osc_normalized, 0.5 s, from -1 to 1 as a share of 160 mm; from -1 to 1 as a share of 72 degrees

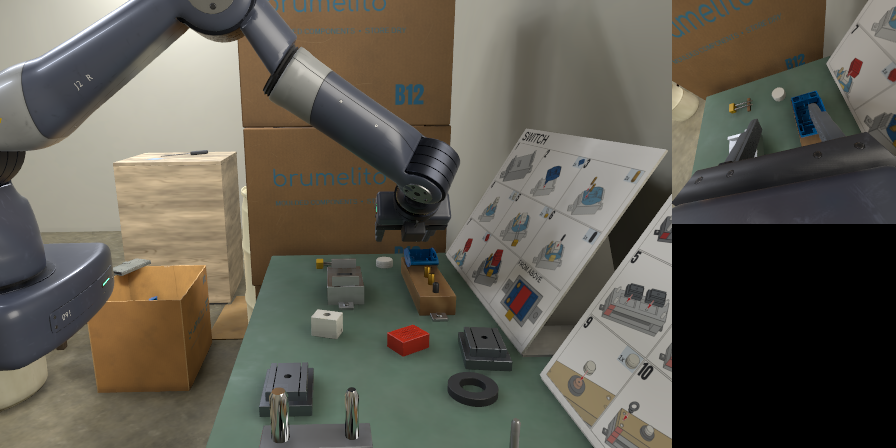R 644 198 98, 0 80 -61, 100 -2 -2, 70. Base. Camera 495 -627 329, 4 97 -25, 100 -4 -1

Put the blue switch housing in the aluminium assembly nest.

[0.211, 0.078, -0.030, 0.000, 0.000, 0.000, -0.27, 0.000, 0.000, 0.000]
